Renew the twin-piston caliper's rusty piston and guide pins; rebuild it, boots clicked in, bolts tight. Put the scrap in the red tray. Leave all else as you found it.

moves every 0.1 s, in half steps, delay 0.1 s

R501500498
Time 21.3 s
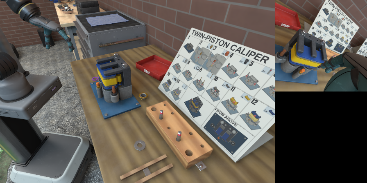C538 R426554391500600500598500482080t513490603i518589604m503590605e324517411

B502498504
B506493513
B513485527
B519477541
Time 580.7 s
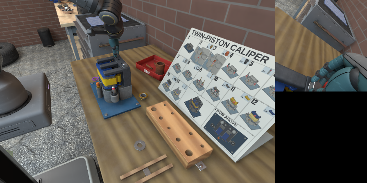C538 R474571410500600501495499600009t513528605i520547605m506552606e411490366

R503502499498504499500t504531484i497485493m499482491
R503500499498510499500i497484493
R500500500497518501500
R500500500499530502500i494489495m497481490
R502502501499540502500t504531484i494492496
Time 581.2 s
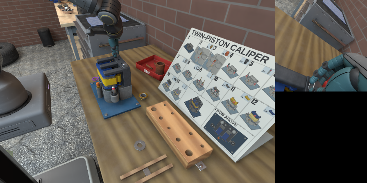C538 R474571409500600500500500600006t512528604i523542604m507553606e409489365

R502502501500552500500
R504502500498558499500
R504502500498562499500t509531484m495480489
R506502501500564500500
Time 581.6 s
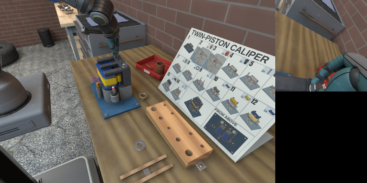C538 R474571410500600500526500597006t508529604i519542604m509553606e404487363

R507502499500564500500t511531484m495479489
R507502499500566500500
R508502497499566502500
R506502497497566501500
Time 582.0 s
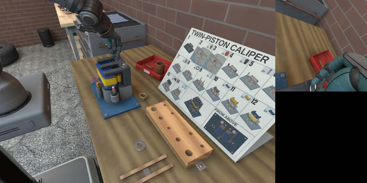C538 R474571410500600500555500583006t509529604i519542604m508553606e398485361

R506502497497566501500
R508502497500556500500t512531485i498493497
hold
Rt515530484i499495497
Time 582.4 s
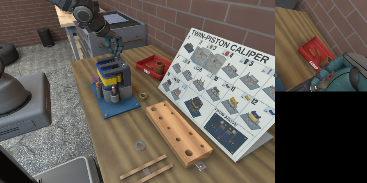C538 R473570410500600500579500562005t507530604i519541603m509554606e395484360

R507502495500510500500t516531484m495476486
hold
hold
hold
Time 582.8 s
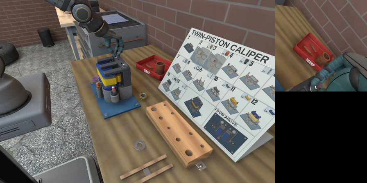C538 R474570410500600501582499557005t507529604i519541603m508554606e395484360

Rt517531484i499496499m497475486
hold
Rt510517494i499498499m498486494
Rt497500499i500500499m502499499
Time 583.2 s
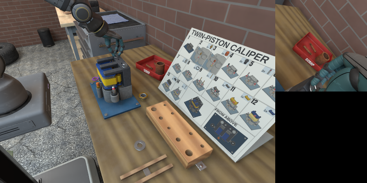C538 R474570410501600501582499557001t518534603i520542604m504554606e395484360

Rt490492501i499498498m502503500
Rt490490502i499498498m501505501
Rt489491502i499500499m501505501
Rt491495500i500502500m501504500
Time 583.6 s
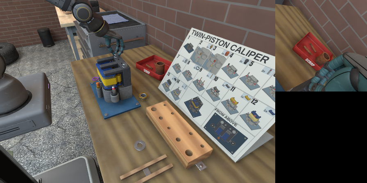C538 R474571410500600500582500557009t514528604i520544603m506555606e395484360

Rt496490500i501511501m501509499
Rt500489500i501517501m500510499
Rt503493500i501519501m499508499
R503500499t504498501i499511501m499500500
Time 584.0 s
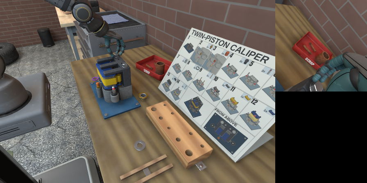C538 R474571410500600500582500557029t509519604i521556604m507564605e395484360

Ri499502501m499496500
Ri499497500m499495500
Rt501501500i500497500
Ri500498500
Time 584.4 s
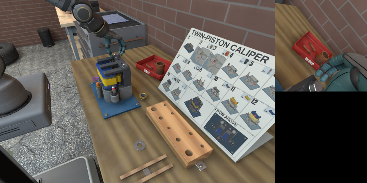C538 R474571410500600500582500557031t512518605i520561605m506561605e395484360

hold
hold
R501500498499474502500
R501500498499450502500
R501500498500424500500
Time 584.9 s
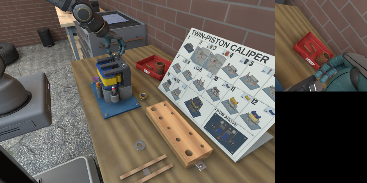C538 R474571410499600499577501563029t512519605i520560605m505561605e396484360

R500500500501406498500
R502500501503406499500
R501500503503430499500
hold
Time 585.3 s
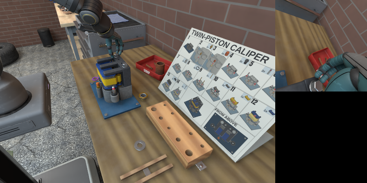C538 R474571410500600499542501591029t512519605i520560605m505561605e402486362

hold
hold
R501500498500498500500
hold
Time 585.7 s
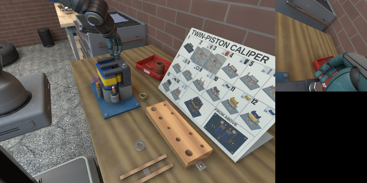C538 R474571410500600500535500594029t512519605i520560605m505560605e403486362

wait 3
Rt500502500i500499500m500499500
Rt500505500i500496500m500496500
hold
Rt500505500i500496500m500496500
Rt500505500i500496500m500496500
Ri500496500m500496500
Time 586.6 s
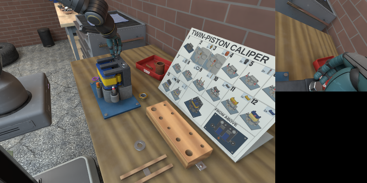C538 R474571410500600500535500594019t513524605i520555605m505556605e403486362

Rt500505500i500496500m500496500
Rt500505500i500495500m500496500
Rt500506499i500495500m500498500
Rt500501499i500495500m500501500
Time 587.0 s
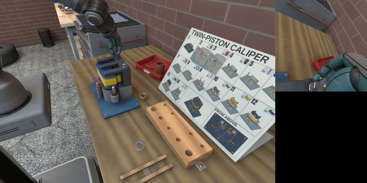C538 R474571410500600500535500594012t513527605i520550605m505553606e403486362

Ri500495500
hold
Rt501513496i499496498m500494498
Rt503527490i498490495m500488495
Rt505536481i496485492m499483492
R503500499500504500500
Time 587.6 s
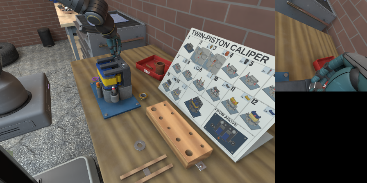C538 R474571410500600500535500594009t513529604i520547605m506553605e403486362

R504498500500512500500t504533482i497484492m499482491
R511498497500524500500t505533482i502482492
R511498497500534500500
R508500497500546500500
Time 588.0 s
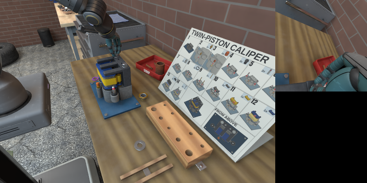C538 R473571410500600500540500592008t515530604i515549605m505552605e401486362

R508500497500554500500
R508500497498560499500
R506500497498564499500
R507500495498566499500
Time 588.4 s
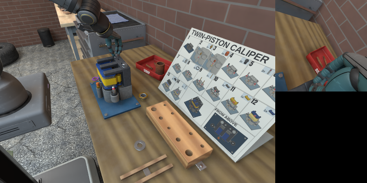C538 R474571411500600500563500578001t518536602i516547605m506552605e397485361

R506500492500566500500t498519488m498485492
R505500491500564500500t498517489
R505498491500562500500
R502498492501550498500
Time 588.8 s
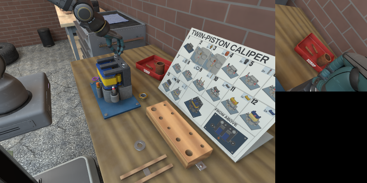C538 R474571411499600499585501553000t519544599i516548605m503551605e395484361

hold
hold
hold
Rt498518489i500482492m502487493
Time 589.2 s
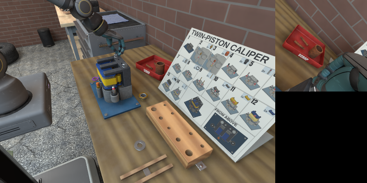C538 R475571411501600500592499538000t520544599i516548605m503548604e394484362

hold
hold
Rt496511493i497487494m496491495
Rt494493502i498498498m497501499
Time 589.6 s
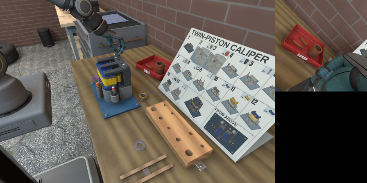C538 R475571411501600500593499538000t520544599i522548605m508548603e394484362

Rt493477505i499509500m498510502
R497500492t493475506i500511500m500512502
Rt492475505m499512501
Rt491478503m499506500
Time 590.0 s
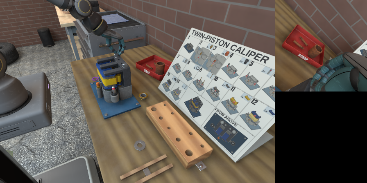C538 R474571411500600500593500538016t517528603i520556605m506557605e394484362

Rt497491500m499501500
Rt500499500
hold
Rt501503500
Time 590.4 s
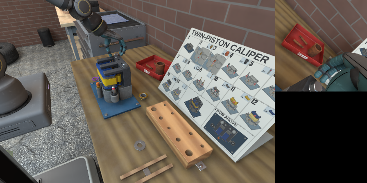C538 R474571410500600500593500537030t513518605i520560605m505560605e394484362

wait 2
R501500498499480502500
R501500498499458502500
R502500496499438502500e519500481
R502500496500426500500
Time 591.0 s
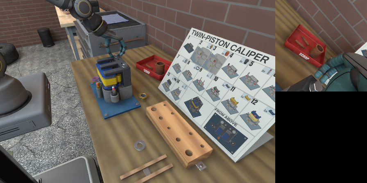C538 R474571410499600499588501547029t513518604i520560605m505560605e395484361

R503498499503428499500
R502498501503446499500
hold
hold
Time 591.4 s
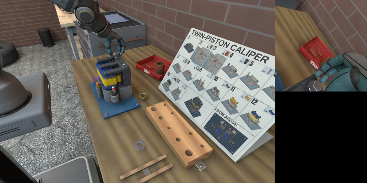C538 R474571410499600499568501573030t513519604i520562606m505560605e398485359

Ri500498500
hold
hold
hold
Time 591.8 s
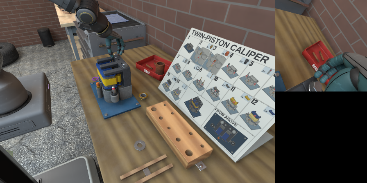C538 R474571410500600500565501576029t513519604i520560606m505560605e398485359

Rt500505500i500494500m500495500
hold
Ri500494500m500495500
Rt500504500i500494500m500495500
Rt500504500i500494500m500495500
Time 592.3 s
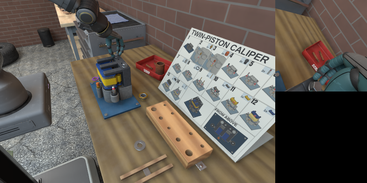C538 R474571410500600500566500576018t513523604i520553606m505555605e398485359

Ri500494500m500495500
Rt499504500i500493500m500495500
Rt499500500i500493500m500500499
Rt500501499i499495499m500498499
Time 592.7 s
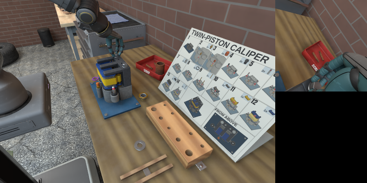C538 R474571410500600500566500576011t513526605i521547607m505552606e398485359

Rt501512496i498494497m500493497
Rt503524490i497490494m500488494
Rt504531485i496486492m499483492
R501500498500502500500
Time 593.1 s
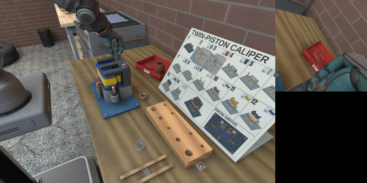C538 R474571410500600500565500576008t514528604i521546605m505552606e398485359

R503500499500508500500t503526488i496487494m499484492
R506500497500518500500t504528486i497485492m500482491
R506500497500528500500
R505500496500540500500t504529486i498485493
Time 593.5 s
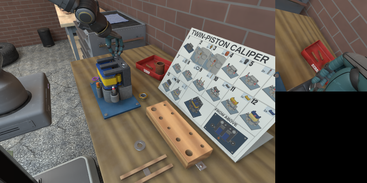C538 R474571410500600500570500571008t513528604i520546605m508552606e398484359

R504500497500550500500
R504500497500558500500
R504502497500562500500t506529486i496493497m495480489
R505502498500564500500i496497499
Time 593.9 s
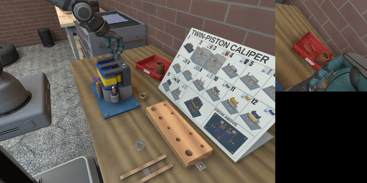C538 R474570410500600500587500550002t510529603i519535601m509554606e395484360

R508502497500564500500t509528486i500504502m495478488
R509502496500556500500
R510502494500540500500t512528486i501504502m500479489
hold
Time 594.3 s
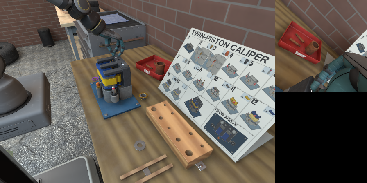C538 R474570411501600500597499524002t507530603i517534600m505555607e394484362

Ri501506503m499477488
Rt513528486i501507503m499475486
Rt509528486i501504503m499474486
hold
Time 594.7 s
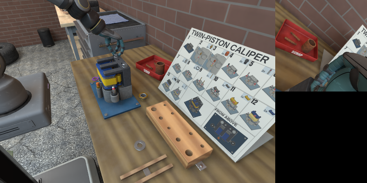C538 R474570411501600501598499520001t515532603i519540603m504553606e394484362

Rt502515494i499497499m500486494
Rt493496501i498491495m499502500
Rt492490503i497489495m499508503
Rt492489502i498491495m500509502
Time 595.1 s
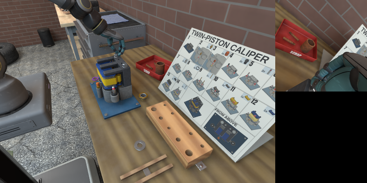C538 R475570411501600501598499519000t519537601i520544605m504551606e395484363

Ri498494496m500507501
Rt493490502i499501498m500506500
Rt492484502i501512500m501508499
Rt491481503i501514502
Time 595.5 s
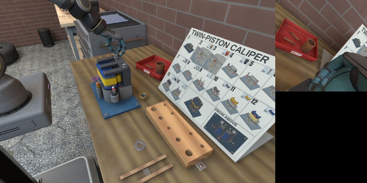C538 R475571411500600500598500519012t516528603i519545603m504559606e395484363

Rt493484501i501516502
Rt499495501m501500500
Rt502501500i500505500m501497499
Rt503504500i500501500
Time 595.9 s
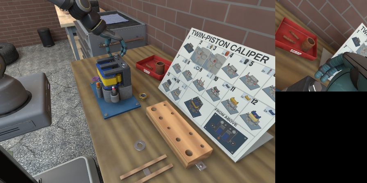C538 R475571410500600500598500519033t511515605i520560605m505562606e395484362

Rm500498500
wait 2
R500500500499478502500
R501500498499456502500
R501500498500438500500
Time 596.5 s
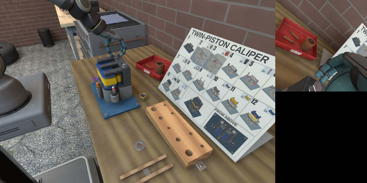C538 R475571410500600500597500523029t513518604i520560605m505560606e395484362

R502498496500430500500
R504498497501428498500e518500478
R504498497501426498500
R504498500501430498500
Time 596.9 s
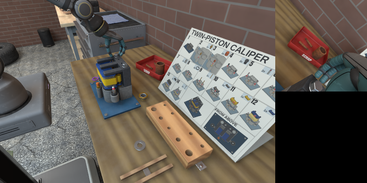C538 R474571410499600499584501555029t513518604i520560605m505560606e397484359

R504498500501448498500
hold
Ri500499500
R500498500
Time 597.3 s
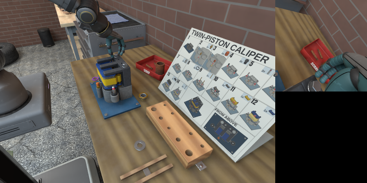C538 R475571410500600499567501574029t513518604i520560605m505560606e399485358

hold
hold
Rt500503500i500497500m500496500
Rt500505500i500496500m500494500
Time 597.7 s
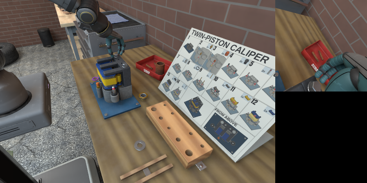C538 R475571410500600499566500575029t513518604i520560605m505560606e399485358

Ri500496500
Rt500504500i500496500m500494500
Rt500504500i500496500m500494500
Ri500496500m500494500
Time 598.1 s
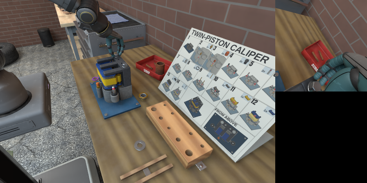C538 R475571410500600499566501575017t513524604i520555605m505552606e399485358

Rt500504500i500496500m500494499
Rt499500500i500496500m500499499
Ri500496500
Ri500495500
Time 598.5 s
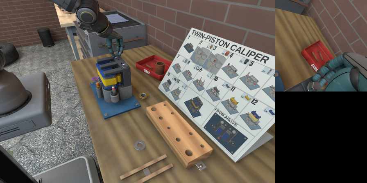C538 R475571410500600499566500575014t513524605i520550605m505552606e399485358

Ri500495500
Rt501508498i499497499m500495498
Rt502518494i498493497m500491496
Rt503527489i498489494m499486493
R501500498502502501500i498489495
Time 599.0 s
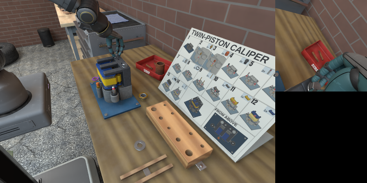C538 R475571410500600499566500575010t513527604i520548605m506552606e399485358

R501500498502506501500t502521492i498491496m499487494
R501500498500514500500t502521492
R501500498500526500500t503524490i498491496m500485493
R501502498500536500500t502520492i499493497m500487493
